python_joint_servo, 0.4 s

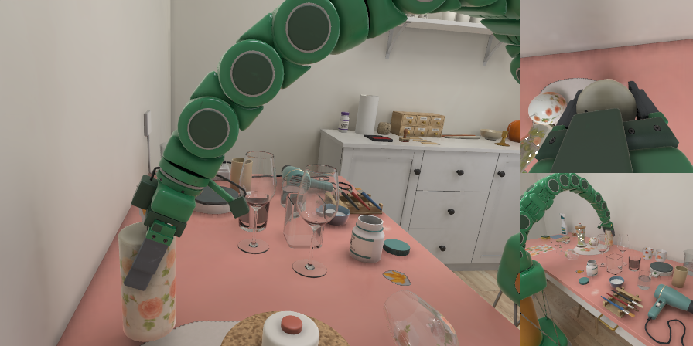R joints 3 17 -6 17 10 12 -4, 872 54 141, 41 3 -91, 9 -100 0, 78. Camera 786 524 413, -15 -95 -28, -99 13 7
arm.servo_j([0.050, 0.295, -0.098, 0.300, 0.176, 0.211, -0.078])
arm.gripper.move(0.078)

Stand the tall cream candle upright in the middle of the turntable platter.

arm.servo_j([0.063, 0.266, -0.010, 0.295, 0.151, 0.251, -0.299])
arm.gripper.move(0.068)
